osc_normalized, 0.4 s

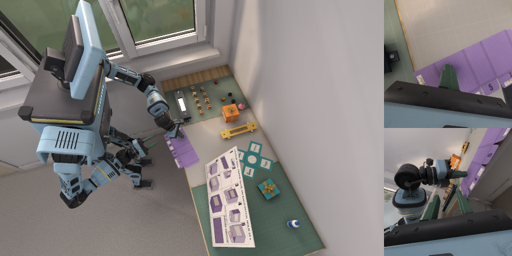R 308 -58 71, 89 45 1, 25 -48 -84, 40. L 474 -25 16, 44 -11 -89, -28 -96 -1, 0. Base. Camera 559 -600 1142, -1 49 -87, 99 -8 -6

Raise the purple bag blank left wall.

[0.053, 0.078, -0.198, 0.392, 0.180, -0.065, 0.27, -0.003, -0.001, -0.001, 0.000, 0.000, 0.000, 0.99, 0.000, 0.000, 0.000]
